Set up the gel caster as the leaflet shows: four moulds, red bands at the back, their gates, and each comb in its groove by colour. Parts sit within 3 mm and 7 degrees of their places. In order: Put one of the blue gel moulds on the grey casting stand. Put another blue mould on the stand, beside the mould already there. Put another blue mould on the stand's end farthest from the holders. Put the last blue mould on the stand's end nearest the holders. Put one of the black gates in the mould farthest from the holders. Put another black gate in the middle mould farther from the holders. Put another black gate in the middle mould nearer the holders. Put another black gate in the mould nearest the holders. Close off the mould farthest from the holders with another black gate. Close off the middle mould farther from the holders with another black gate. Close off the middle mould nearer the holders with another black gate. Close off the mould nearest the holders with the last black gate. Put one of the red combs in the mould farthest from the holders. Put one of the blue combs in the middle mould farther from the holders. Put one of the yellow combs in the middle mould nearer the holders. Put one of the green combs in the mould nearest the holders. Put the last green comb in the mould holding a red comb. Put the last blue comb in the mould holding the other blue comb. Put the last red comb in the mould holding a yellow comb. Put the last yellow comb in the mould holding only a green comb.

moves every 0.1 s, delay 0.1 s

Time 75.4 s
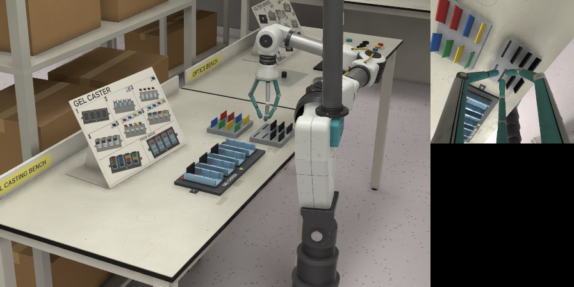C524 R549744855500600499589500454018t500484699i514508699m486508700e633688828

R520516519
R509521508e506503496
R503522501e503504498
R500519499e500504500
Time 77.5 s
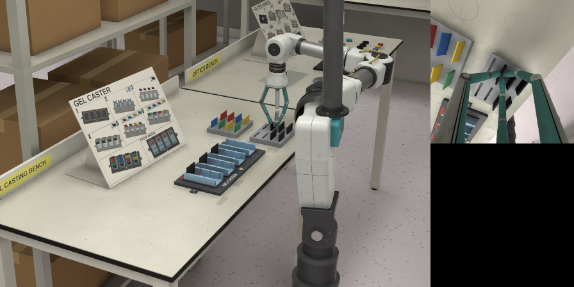C524 R557755864500600500589500454006t500490700i508505700m493505700e638688825

Ri495496500
Rt500507498i494496497m508495497
Rt500518493i483489490m520488490
Rt500526489i472483483m531482483
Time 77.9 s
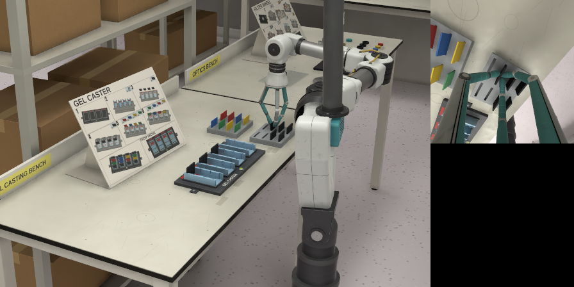C524 R557755864500600500589500454003t500488699i504503700m493504699e638688825

Rt500527488i470481481m532481481
R500491499i470481481m531481482
R500478499
R498466496i470481482
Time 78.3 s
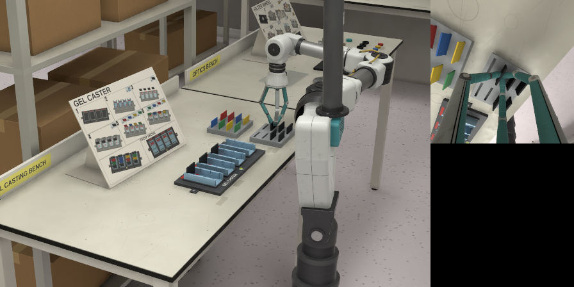C524 R557754864500600500589500454000t500491698i503503698m496503698e638688825

R493460491
R483465482e485501510
R469478471499500500500
R458490462498500501500
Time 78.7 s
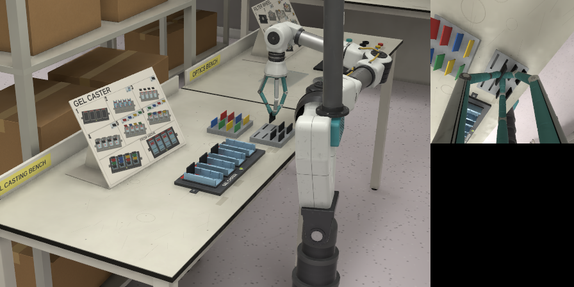C524 R555742862500600500589500454000t500491698i503503698m496503698e635687827

R453496457497500501500
R452498455
R452499455497500501500
R452499454
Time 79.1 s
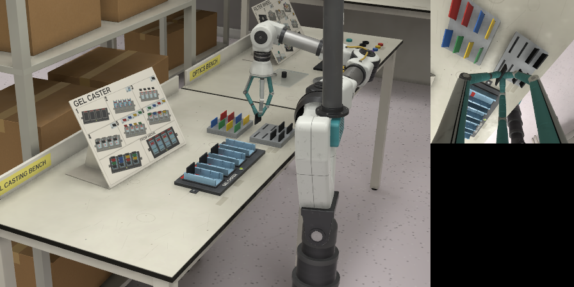C524 R539740848499600498589500454000t500491698i503503698m496503698e625687833

R452499455497500501500
R454499456497500502500
R455499457
R463504464
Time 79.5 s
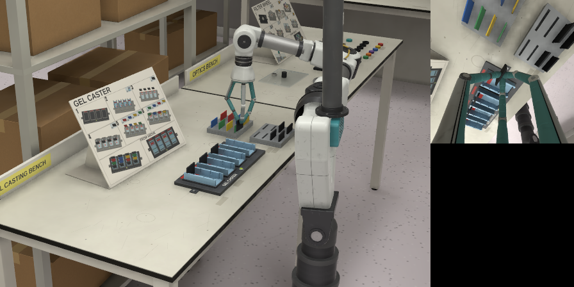C524 R522740833498600495589499454000t500491698i503503698m496503698e610688839

R474512474499500501500
R487515486
R496511494
R500505497
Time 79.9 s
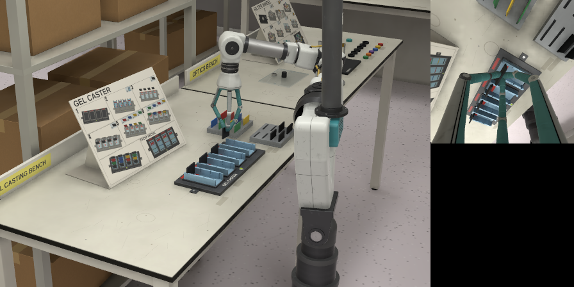C524 R512744823497600493589499454000t500491698i503503698m496503698e600689842

hold
hold
hold
hold
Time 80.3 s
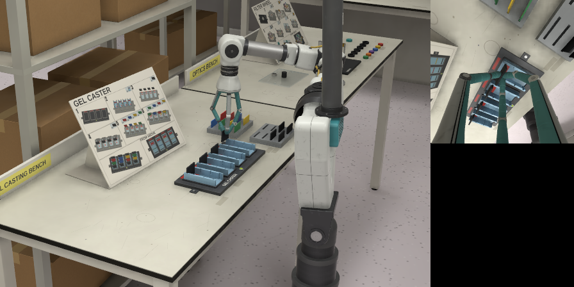C524 R511745822497600493589500454000t500491698i503503698m496503698e600689842

hold
hold
R501498498
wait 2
R502500499500499500500
R502501499500498501500
R502502499
R501502499
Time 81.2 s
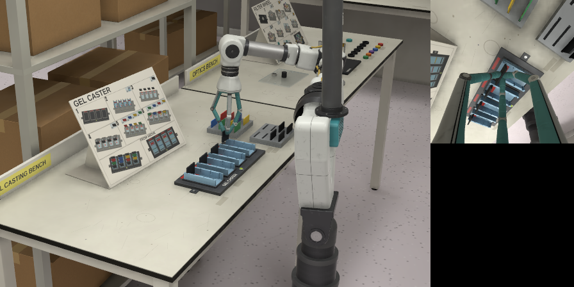C524 R512746822496600493590500455000t500491698i503503698m496503698e600689841

R502502500
hold
R501501500501500499500
R500502498502500499500
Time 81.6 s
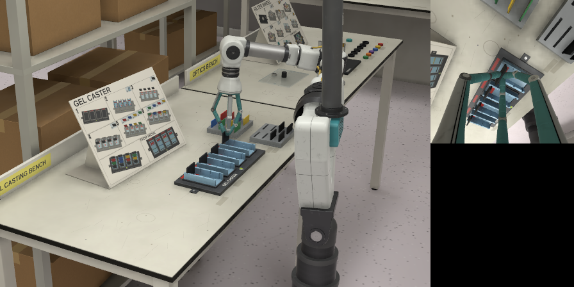C524 R512747823496600493590500456000t500491698i503503698m496503698e601689841

R499504497504500498500
R499505496505500498500
R500506495505500498500
R499508495504500498500
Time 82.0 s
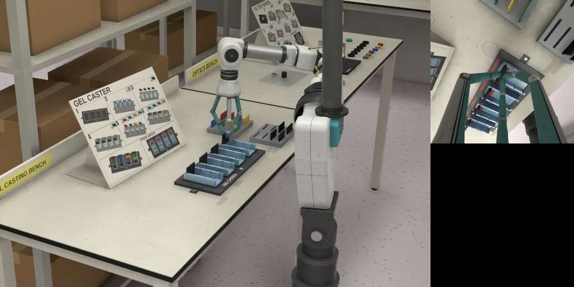C524 R512749822498600497590500456000t500491698i503503698m496503698e599689842

R500509497
R500508498
R501505499
hold
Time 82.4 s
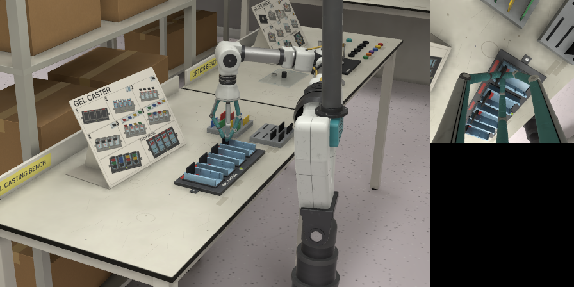C524 R512752822500600500590500456000t500491698i503503698m496503698e598690842

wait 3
Rt500519492i477485487m524486487
Rt500507498i492495497m508495497
Rt500499500i501500500m499500500
Rt500499500i501500500m499500500
Rt500499500i501500500m499500500
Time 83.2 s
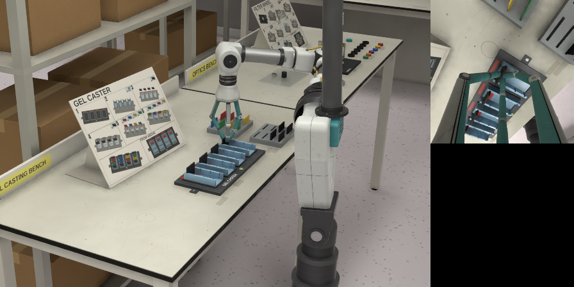C524 R512752822500600500590500456003t500489698i504504699m494505699e598690842

Rt500499500i502501500m499501500
Rt500496500i506503500m495502500
Rt500494500i509504500m494503500
Ri507502500
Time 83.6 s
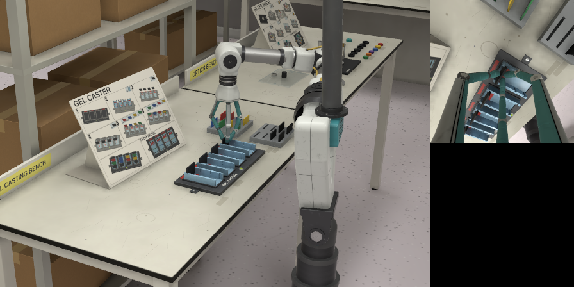C524 R512752822500600500590500456011t500486698i509507699m490506699e598690842

Rt500499501m497501501
R500496498t500501501
R501486498
R503475499
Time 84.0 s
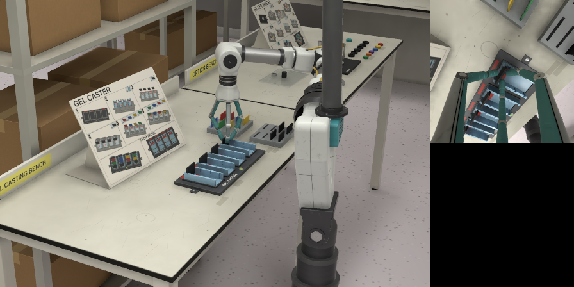C524 R512752822500600500590500456019t500484699i514508699m486508700e598690842

R515473504
R530479509
R548488514e552496487
R559494517e563500480
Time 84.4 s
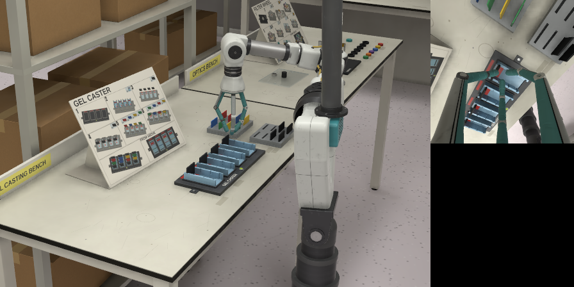C524 R518744824500600500590500456019t500484699i514508699m486508700e602688841

R565498519500501500500e568501473
R567499519
R567499520
R565499520
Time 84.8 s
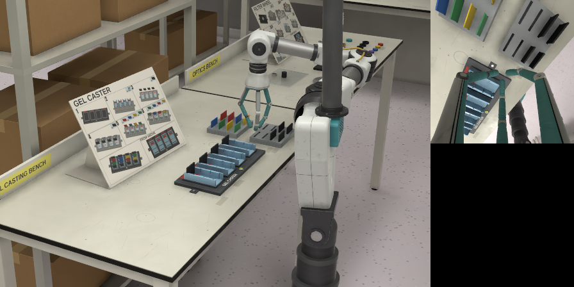C524 R540744831499600500589501455019t500484699i514508699m486508700e625688833

R559502518e552501462
R550507515e542503466
R533515509e527504476
R517522504e515503486
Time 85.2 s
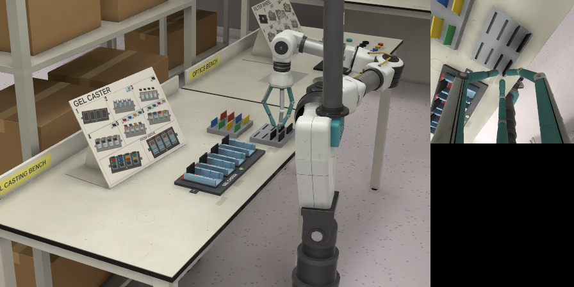C524 R560745838499600500589501455019t500484699i514508699m486508700e644688820

R506523501
R501520500
R500513499
hold
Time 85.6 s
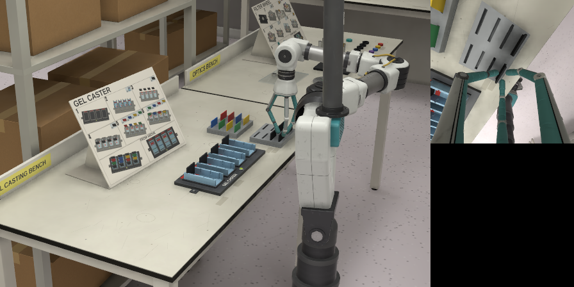C524 R563753839500600500589500455019t500484699i514508699m486508700e648689816

hold
hold
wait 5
Rt500505500i496498500m505497500
hold
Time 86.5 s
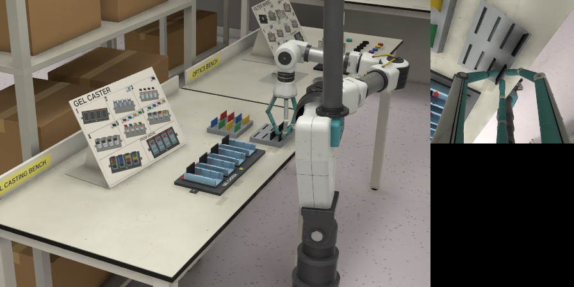C524 R562754839500600500589500455018t500484699i514508699m486508700e649689816

Rt500505500m505497500
R499499499t500505500i497498500m505497500
Rt500505500i497498501m505497500
Rt500500499i496498500m500499499
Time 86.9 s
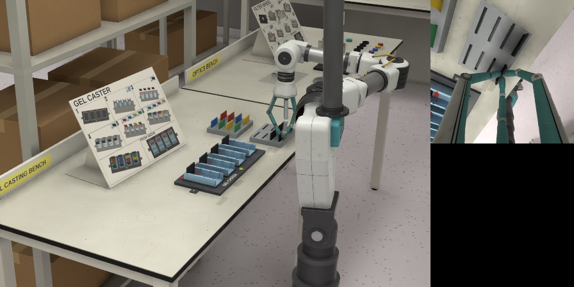C524 R562754839500600500589500455007t500490700i510506699m492505700e648689816

R500499499t500499499i495497500
Ri495496499
Ri495496500
Rt500510496i488493494m513493495
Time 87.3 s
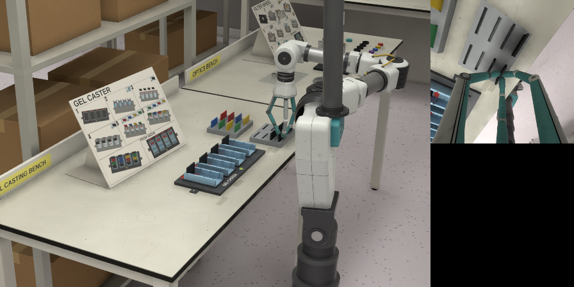C524 R562754839500600500589500455005t500488700i505504700m492505699e648689816

Rt500520492i477486487m525486488
Rt500527488i469481480m532481482
R500491499m531482482
R500477499
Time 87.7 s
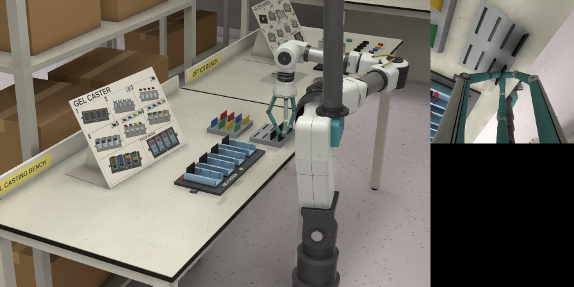C524 R562754839500600500589500455000t500491698i503503699m495503698e648689816

R497465495
R492460488e493487506
R483466475
R473479461499500500500
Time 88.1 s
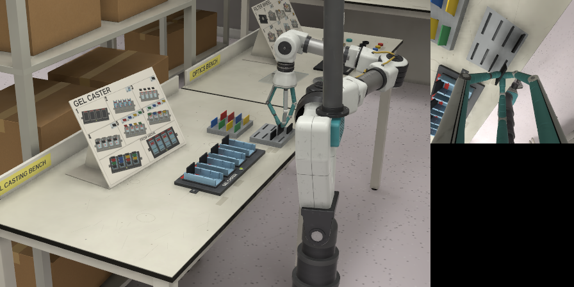C524 R561745838499600500589501455000t500491698i503503699m496503698e647687817

R465491450
R462498444498500500500
R461499443e460502529
R461499442498500501500e452506530
